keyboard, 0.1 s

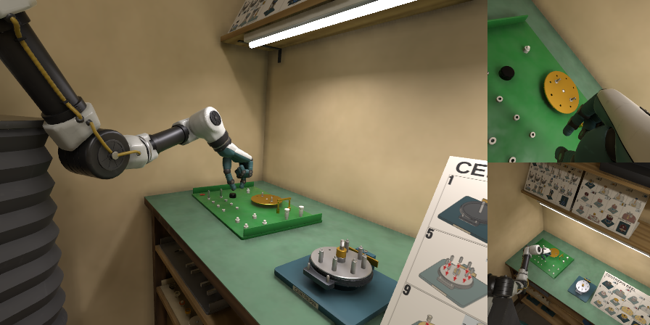R -11 229 822, 11 99 -12, 77 -1 64, 7, tips 15 31 124, 15 62 125, 6 43 74, -10 40 66, -22 39 59. Base. Camera 323, 1 19 98, 100 -4 0

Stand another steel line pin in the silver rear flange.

> a11 f1 w22 q4
